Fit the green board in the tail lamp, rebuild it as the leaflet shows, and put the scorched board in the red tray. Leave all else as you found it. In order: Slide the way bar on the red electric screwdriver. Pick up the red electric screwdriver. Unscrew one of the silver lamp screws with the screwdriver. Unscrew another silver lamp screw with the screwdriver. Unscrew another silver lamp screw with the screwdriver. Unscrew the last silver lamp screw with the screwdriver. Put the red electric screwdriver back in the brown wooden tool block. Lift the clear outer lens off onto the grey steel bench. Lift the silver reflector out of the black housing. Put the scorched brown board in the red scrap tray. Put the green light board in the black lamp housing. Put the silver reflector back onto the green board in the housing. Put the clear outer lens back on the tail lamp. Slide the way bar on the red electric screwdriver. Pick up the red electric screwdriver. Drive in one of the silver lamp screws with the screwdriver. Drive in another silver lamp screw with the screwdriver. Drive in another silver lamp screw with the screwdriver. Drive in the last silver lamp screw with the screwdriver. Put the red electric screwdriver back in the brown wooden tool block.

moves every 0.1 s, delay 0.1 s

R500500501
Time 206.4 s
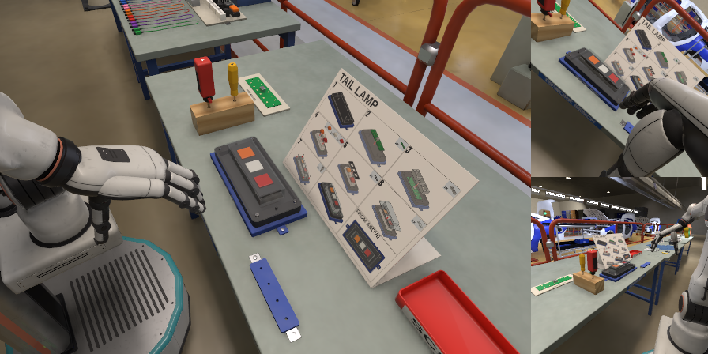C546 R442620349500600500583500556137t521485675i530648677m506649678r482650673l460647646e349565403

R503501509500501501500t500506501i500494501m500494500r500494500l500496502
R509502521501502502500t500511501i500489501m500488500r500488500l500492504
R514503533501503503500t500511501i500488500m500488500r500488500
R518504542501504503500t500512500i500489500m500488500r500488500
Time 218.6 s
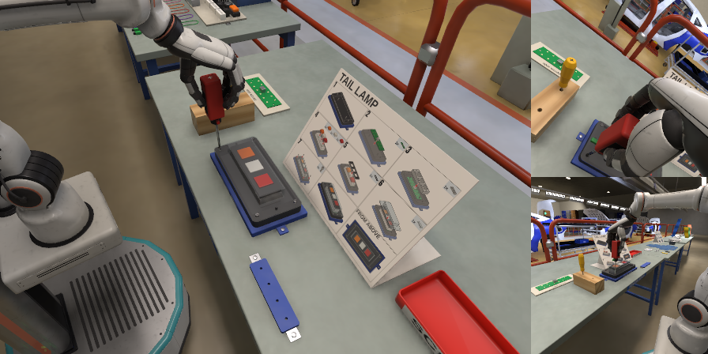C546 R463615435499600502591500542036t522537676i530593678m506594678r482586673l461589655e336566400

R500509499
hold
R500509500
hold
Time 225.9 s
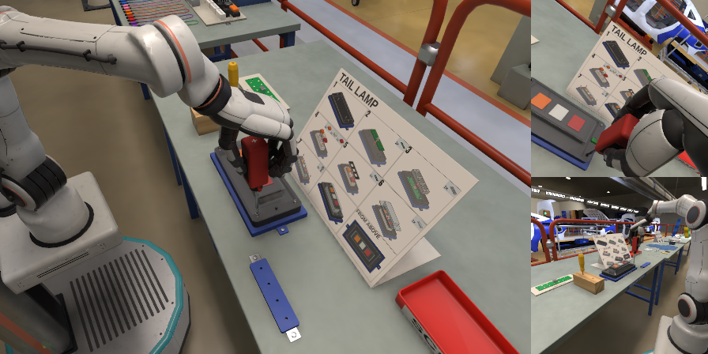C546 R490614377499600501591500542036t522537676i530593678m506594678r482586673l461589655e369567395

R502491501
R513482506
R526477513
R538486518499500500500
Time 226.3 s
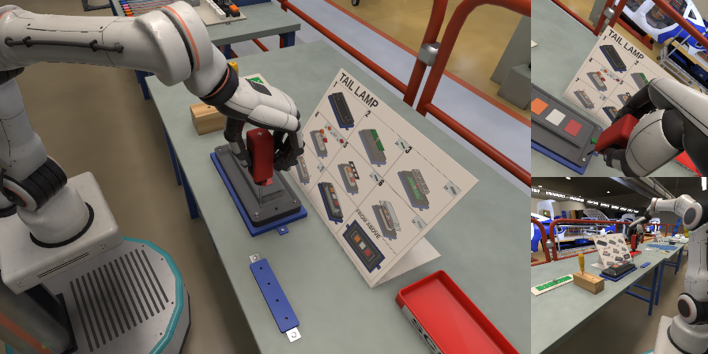C546 R494609378498600501591501542036t522536676i530593678m506594678r482586673l461589655e372568394

R544496521
R538504519
R526507513
R511503506
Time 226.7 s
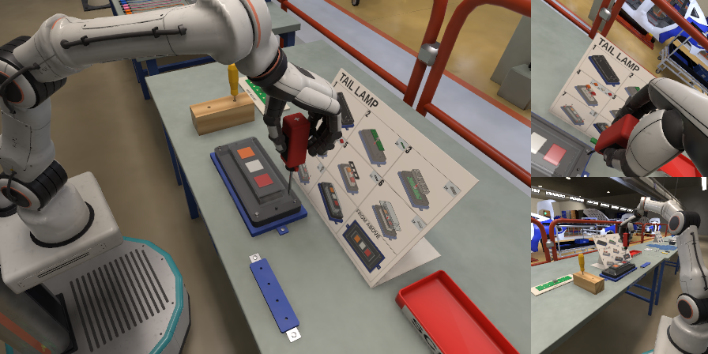C546 R511609387497600500591503542036t522536676i530593678m506594678r482586673l461589655e389575392

R502499502
hold
hold
R498498500500500499500
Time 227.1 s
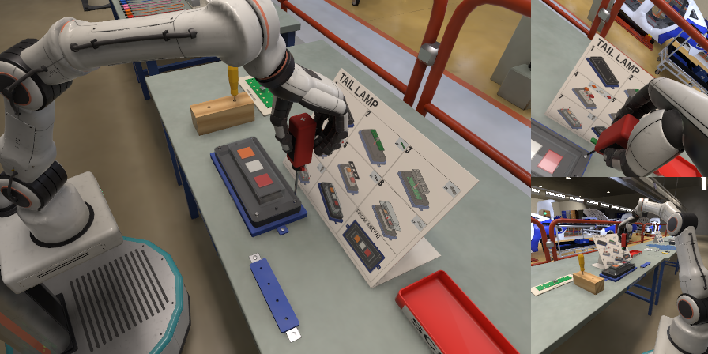C546 R513609388498600500591502542036t522536676i530593678m506594678r482586673l461589655e392576392

hold
R498501499
R499505498
R499508498
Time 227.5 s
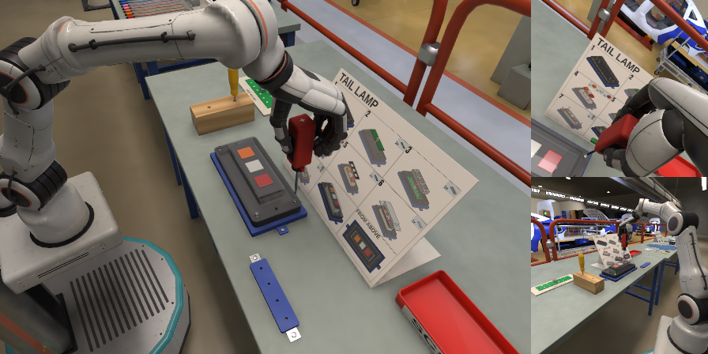C546 R513610387498600500591501542036t522536676i530593678m506594678r482586673l461589655e391576392

R498508499
R498507500
R499506500
R499507500
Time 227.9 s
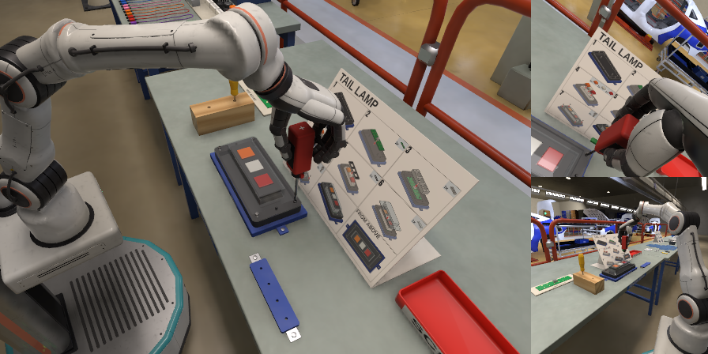C546 R513615387499600500591501542036t522536676i530593678m506594678r482586673l461589655e390575392

R499508500
R499509500
hold
hold
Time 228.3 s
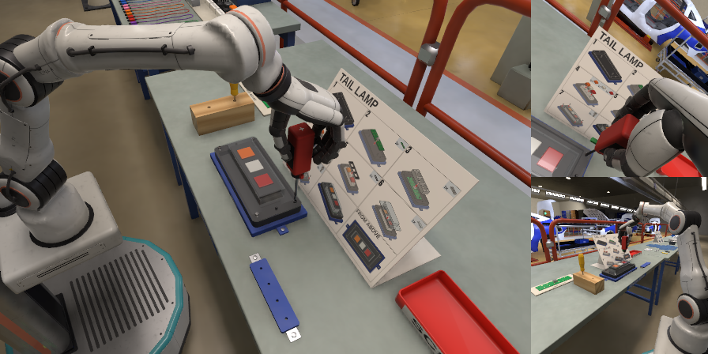C546 R513615387499600500591500542036t522537676i530593678m506594678r482586673l461589655e389574392

hold
hold
hold
hold
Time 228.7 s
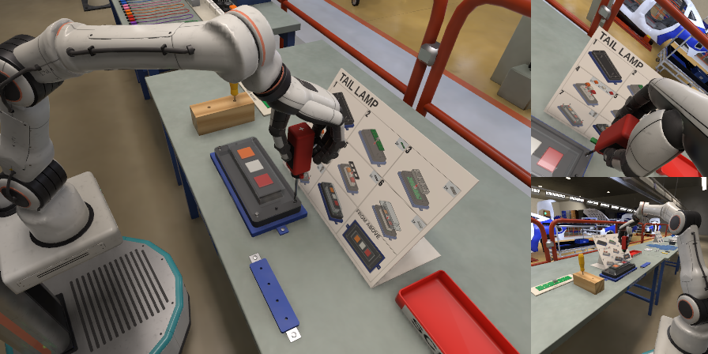C546 R513615387499600500591500542036t522537676i530593678m506594678r482586673l461589655e389575392

hold
R500508500
hold
hold
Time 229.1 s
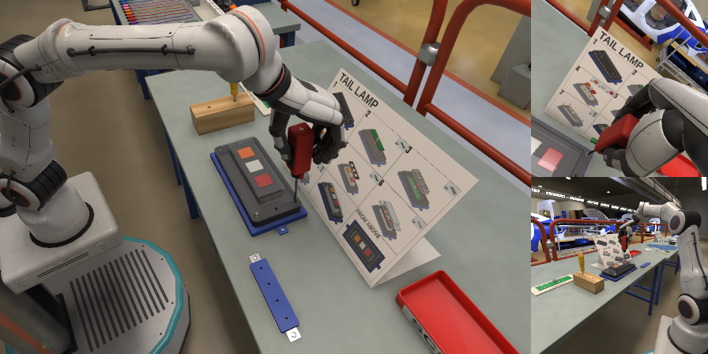C546 R513615387499600500591500542036t522536676i530593678m506594678r482586673l461589655e389575392

R500507500
hold
hold
hold
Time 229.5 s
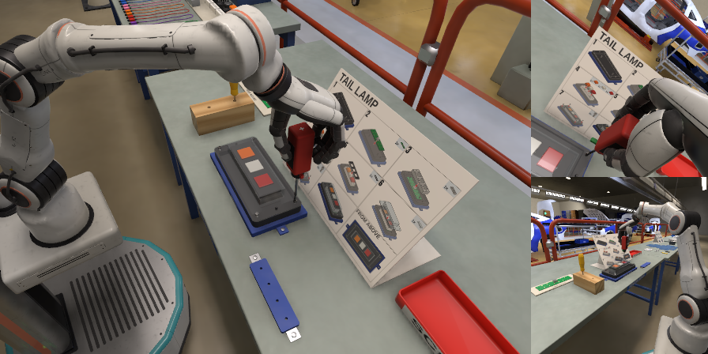C546 R513615387499600500591501542036t522536676i530593678m506594678r482586673l461589655e389575392

R499507499
hold
R500507500
hold
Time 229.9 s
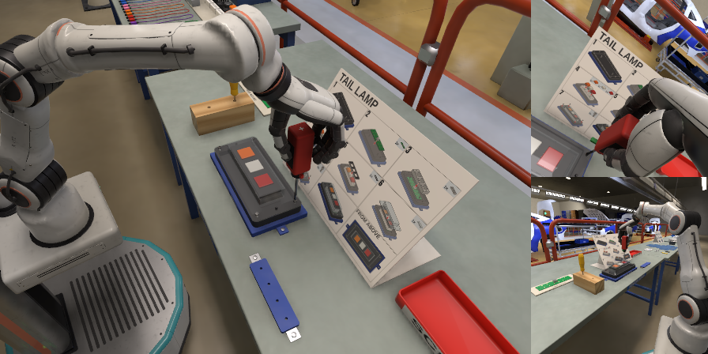C546 R513614387499600500591500542036t522536676i530593678m506594678r482586673l461589655e389575392

hold
hold
R499507500
hold
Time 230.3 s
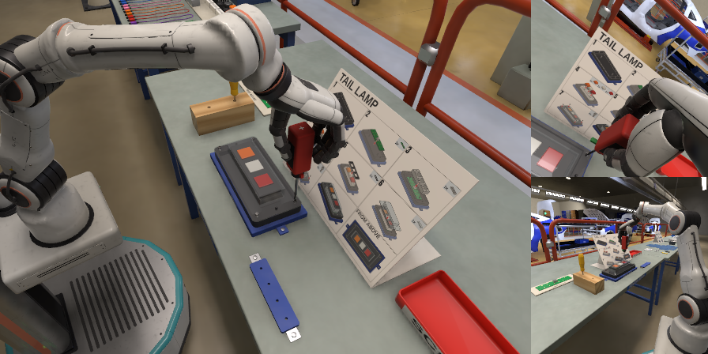C546 R513614387499600500591501542036t522536676i530593678m506594678r482586673l461589655e389575392

hold
hold
hold
hold
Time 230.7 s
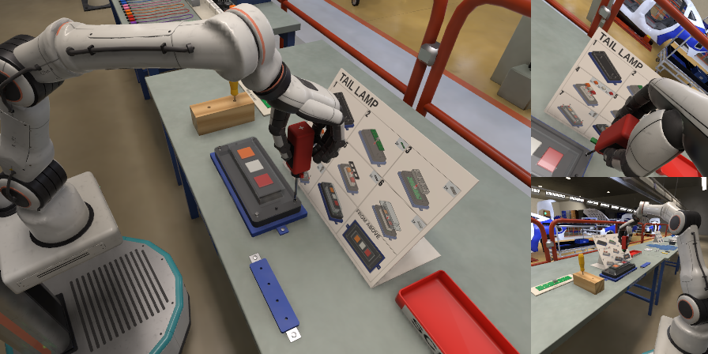C546 R513614387499600500591500542036t522536676i530593678m506594678r482586673l461589655e389575392

hold
R500499500
R499490501
R495481511
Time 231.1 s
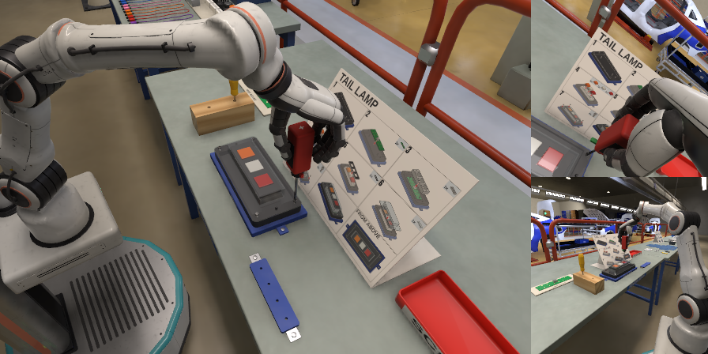C546 R513614387499600500591501542036t522536676i530593678m506594678r482586673l461589655e389575392

R488476523
R482482536
R479492543
R478497546
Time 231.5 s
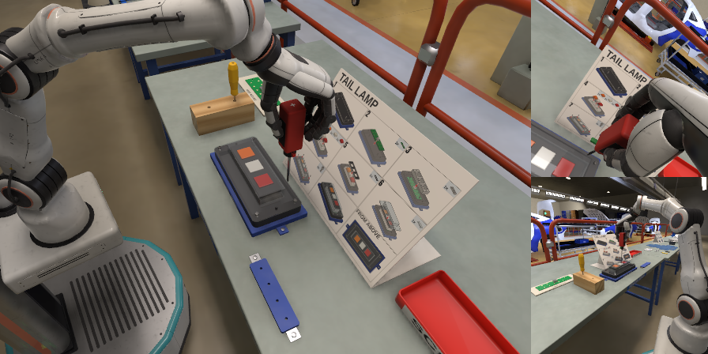C546 R508607398499600500591501542036t522536676i530593678m506594678r482586673l461589655e385573395

R478498546
R478498545
R478498544500499500500
R478498545
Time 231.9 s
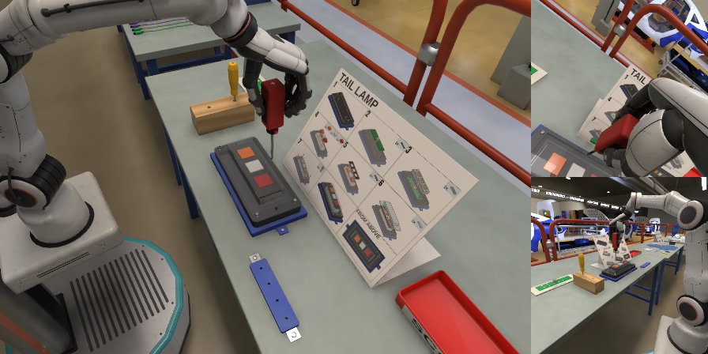C546 R498607418499600500591501542036t522536676i530593678m506594678r482586673l461589655e373568401

R479498545
R479499544
R479500542
R484503533
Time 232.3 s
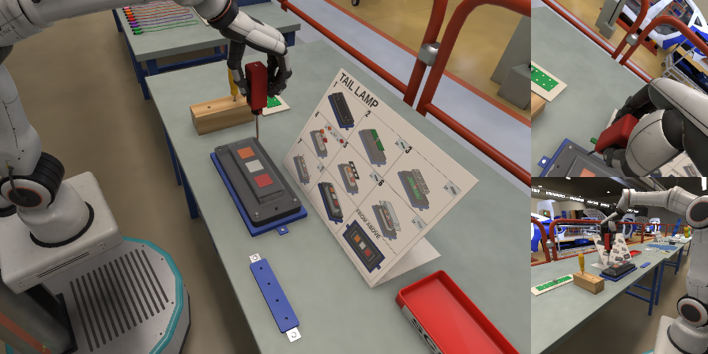C546 R489607438499600499591501542036t522536676i530593678m506594678r482586673l461589655e364566404

R489506522
R495504510
hold
hold
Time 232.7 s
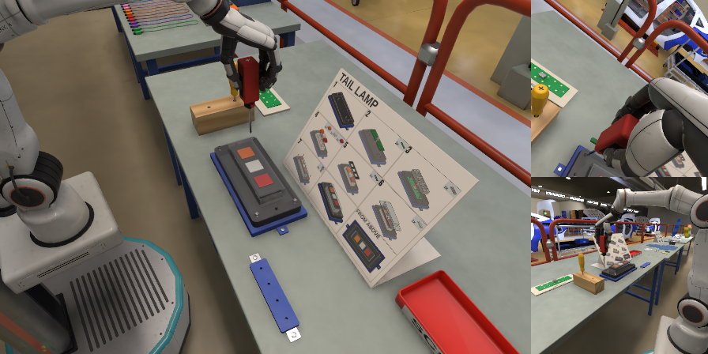C546 R485609446499600499591501542036t522536676i530593678m506594678r482586673l461589655e360566405

hold
hold
R499499499500500499500
R500502500
